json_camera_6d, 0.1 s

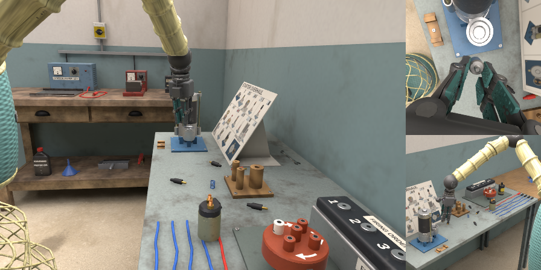R -76 -66 1064, 2 91 40, 93 13 -33, 22. Base. Camera 392, 3 -96 -29
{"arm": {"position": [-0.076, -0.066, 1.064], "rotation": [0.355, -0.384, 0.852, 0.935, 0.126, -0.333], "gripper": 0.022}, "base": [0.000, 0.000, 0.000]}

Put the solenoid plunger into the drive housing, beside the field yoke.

{"arm": {"position": [-0.062, -0.077, 1.101], "rotation": [0.113, -0.415, 0.903, 0.994, 0.062, -0.096], "gripper": 0.000}, "base": [0.000, 0.000, 0.000]}
